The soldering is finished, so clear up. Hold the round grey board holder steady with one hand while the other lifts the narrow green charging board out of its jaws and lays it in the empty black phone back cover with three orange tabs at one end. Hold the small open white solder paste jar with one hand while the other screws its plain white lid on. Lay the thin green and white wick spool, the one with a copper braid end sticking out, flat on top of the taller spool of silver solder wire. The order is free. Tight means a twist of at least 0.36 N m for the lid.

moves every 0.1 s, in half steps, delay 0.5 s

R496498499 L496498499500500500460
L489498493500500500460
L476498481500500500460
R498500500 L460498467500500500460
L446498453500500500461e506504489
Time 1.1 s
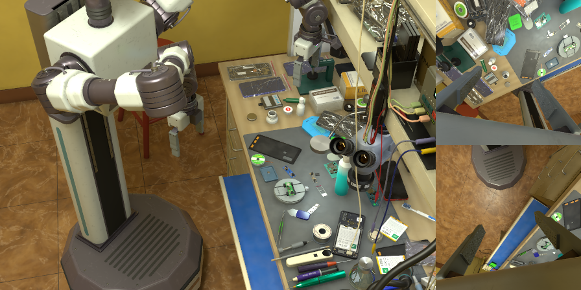C546 R473826576500600500557500582104e463730522 L563813633500600500443500418104e522714673

L446498453e509508489
L454498462e508506487
L471498476
hold
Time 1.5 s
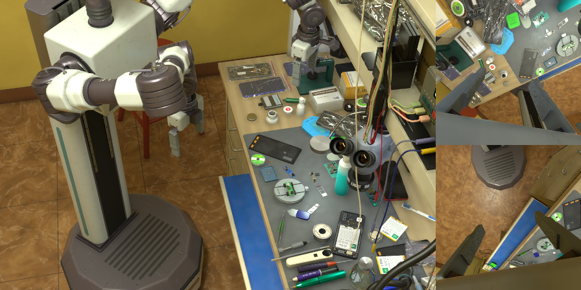C546 R473826576500600500557500582104e463730522 L560814631499600500443499418085e522714673

L494498497
hold
hold
hold
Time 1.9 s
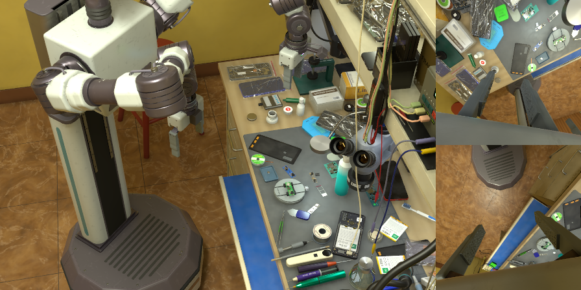C546 R473827576500600500557500582104e463730522 L551813622500600500443500418050e523714671

hold
L496496499
L494496499
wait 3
L500498502500500498500
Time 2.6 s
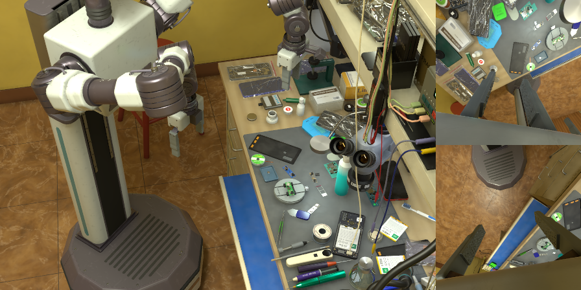C546 R473827576500600500557500582104e463730522 L550814621499600500443499418050e523714670

L503496510501498496500
L509496527499496494500
L516496546497494492500
L522498565495492489500
L522502579496490487500e478516574
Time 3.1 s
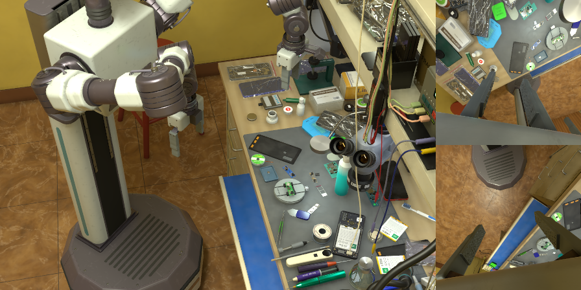C546 R473827576500600500557500582104e463730522 L549813621499600500443499418050e523714670

L519510589494490487500e473526585
L513520590492490487500e470540593
L503536587492492487500
L490552575491494489500
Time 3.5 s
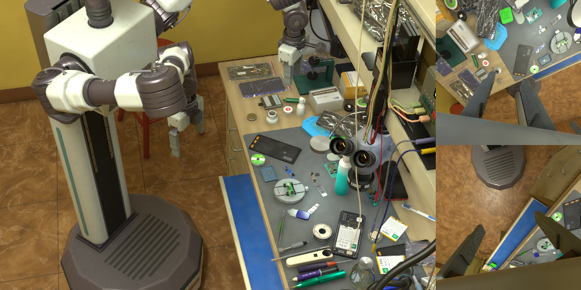C546 R473827575500600500557500582104e463730522 L552813628504600498445501416050e521714676

L478566558489498491500
L468578528489504493500
L460586497487510494500
L456586464487516494500e494622533
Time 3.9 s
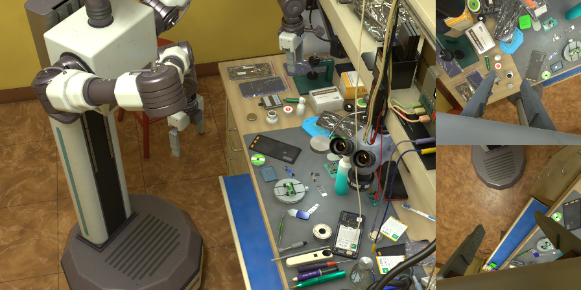C546 R473826576500600500557500582104e463730522 L556816646513599493451501413050e515720694

Re502502502 L452580431485524492500e504632513
L449570407485530490500e513636490
L448556384485534488500e522634473
L450538375486536486500e528620453
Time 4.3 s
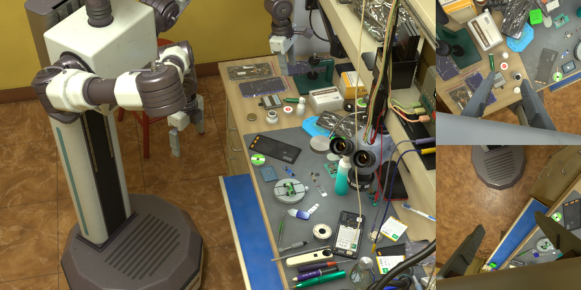C546 R473826576500600500557500582104e463730522 L552831655519597485451496413050e509741714

L451522367486538484500e534602442
L454508373486538484500e533584434
L457496383488536482500e533564434
L459490398490532483500e532548436
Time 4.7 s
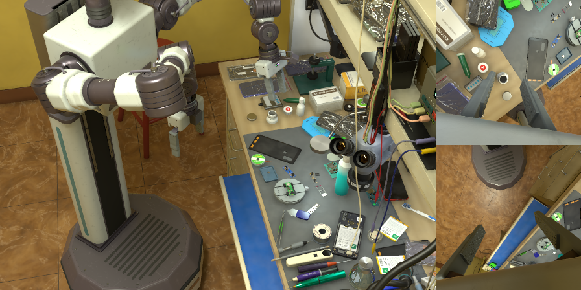C546 R473827576500600500557500582104e463730522 L543847640520593471436490424050e509767717

L465484415490526485500e525534445
L472486434492520487500e518526456
L479488457495514491500e512516469
L487492478499508496500e508508483
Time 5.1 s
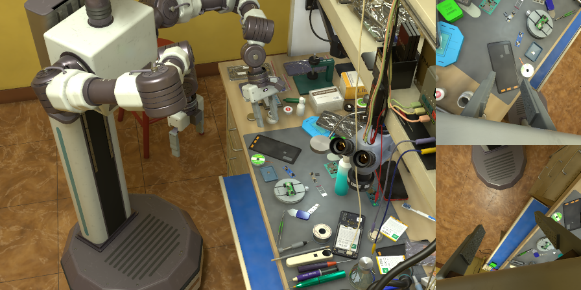C546 R473827575500600500557500582104e463730522 L534852614521588456417492445050e516788706

hold
L496498498
L496498499500500500500
hold
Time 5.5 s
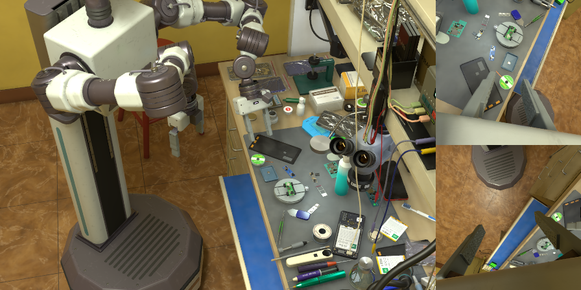C546 R473826576500600500557500582104e463730522 L527849597521583448408499461050e521796694

L498498500
hold
hold
L498498500
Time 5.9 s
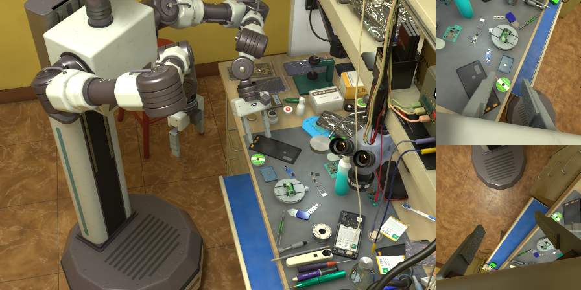C546 R473827576500600500557500582104e463730522 L526849596521582447407500463050e522797691

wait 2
R496500499 L498500500
R496512499e500514498 L498512500e498514504
R498530500e500532498 L498528500e498530504
R498544500e502546500 L498542500e498542504
R498546500e502548500 L498546500e496546503
R496540499e500542500 L498540500e498542504
R496526499e494532499 L496526499e504534499
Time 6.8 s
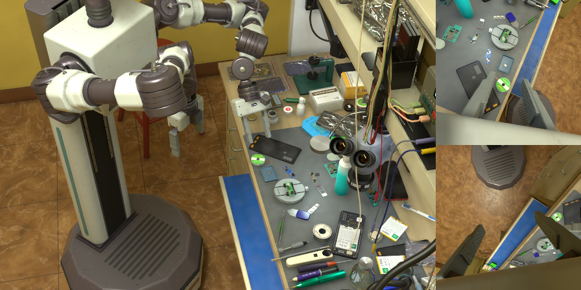C546 R473827576500600500557500582104e463730522 L527849596521582447407500463050e522797691

R496510499
hold
hold
hold
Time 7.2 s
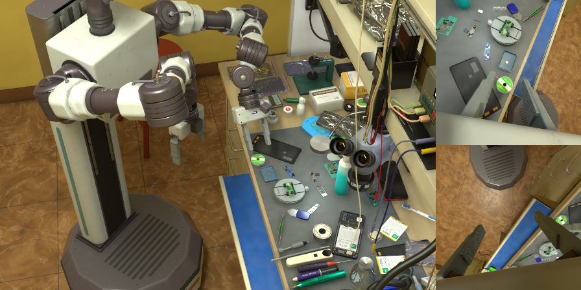C546 R473836576500600500557500582104e464738522 L527858596521582447407500463050e521805692

hold
L498508500
L498518500
L496524499498500500500
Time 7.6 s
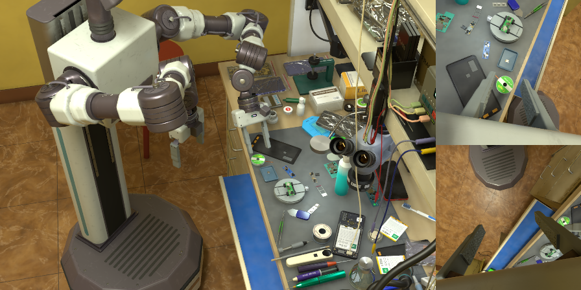C546 R473838575500600500557500582104e463742522 L527860596521582447407500463050e522809691

L496522499
L498514500
hold
hold
hold
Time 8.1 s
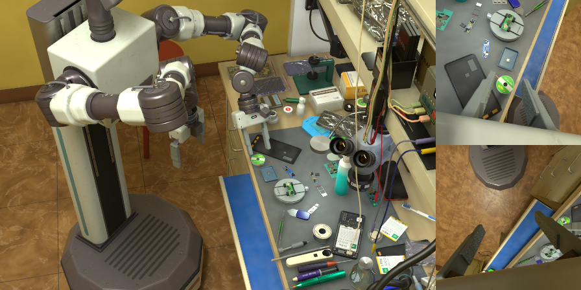C546 R473838576500600500557500582104e463742522 L527862596521582447407500463050e521810692

hold
L498506502
L498518502500502498500
L498526502
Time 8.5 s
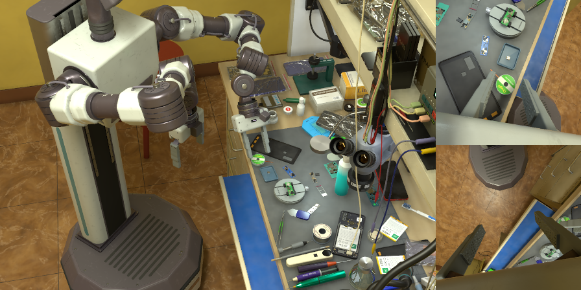C546 R473838576500600500557500582104e463742522 L527866596521582446407500463050e519812694

L496528499
L496522499
L498514500
L498506500
hold
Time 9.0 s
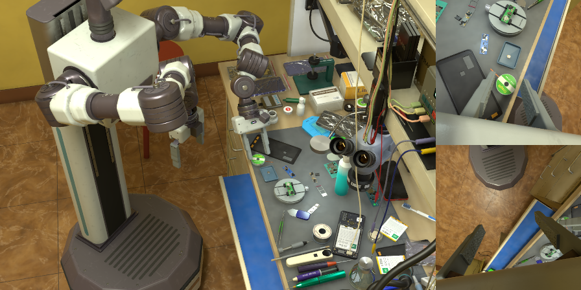C546 R473838576500600500557500582104e463742522 L527868596521582446407500464050e518813695

L498498502502500500500
hold
L498498500
hold
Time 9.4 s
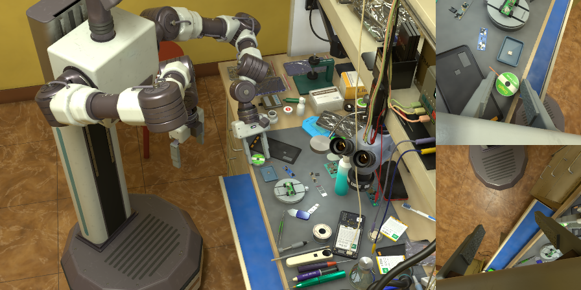C546 R473838576500600500557500582104e463742522 L527873596521582446407500464050e516815696

L496498499500500500488
hold
hold
hold
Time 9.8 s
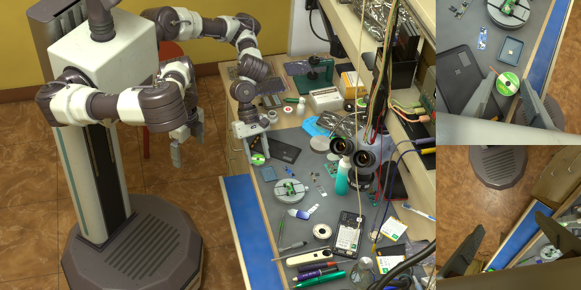C546 R473838576500600500557500582104e463742522 L527873596521582447407500464050e516815695

hold
L498498500500500500493
L498494500500500498504
L498488500
L498468498500500500500
